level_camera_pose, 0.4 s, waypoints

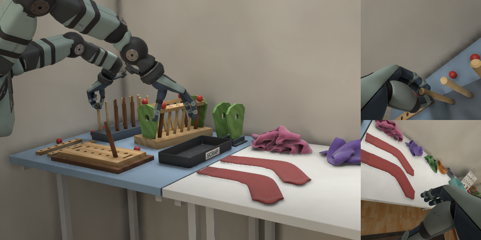R -29 277 1332, 0 100 0, 96 0 27, 81, tips 13 -10 103, 18 89 104, 3 90 105, -11 90 102. L -360 390 2137, 0 100 0, 93 0 -37, 3, tips 12 -29 105, 20 -48 105, 5 -41 105, -9 -34 51. Base. Camera 531, -1 21 98, 100 4 0
R493569583500600500596500527081t500500500i500500500m500500500r500500500 L410597784500600500593500463003t500500500i500500500m500500500r500500500 B500500500

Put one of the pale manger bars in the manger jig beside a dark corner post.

L410597784500600500593500463000t501495499i499505498r500499499
